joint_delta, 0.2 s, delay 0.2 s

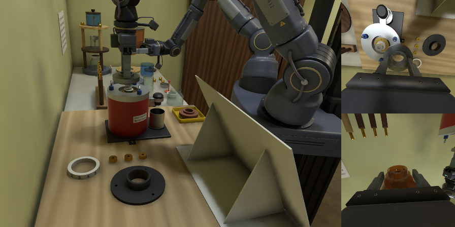R joints 18 44 -11 100 -67 -69 20, 620 -246 262, 82 57 0, -57 82 0, 79. L joints -27 48 -19 69 -6 69 36, 568 87 254, 0 0 -100, -33 94 0, 50. Torso joints 535. Base. Camera 406 836 470, 1 -91 -42, -100 -5 7

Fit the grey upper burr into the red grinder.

R500500500500500499499498 L460573514444512500560490 B500500500
